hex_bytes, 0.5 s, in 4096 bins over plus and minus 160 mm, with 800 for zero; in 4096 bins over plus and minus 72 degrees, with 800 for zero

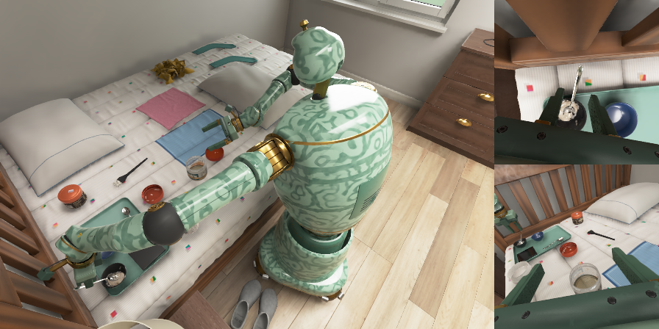R -149 712 744, -90 32 -31, -32 0 95, 110. L -482 822 223, -26 95 -15, -50 1 87, 40. Base. Camera 923, 2 76 65, 100 -2 0

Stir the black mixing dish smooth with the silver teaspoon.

8008008008008008000078148009177F77ED7FEC38800800800
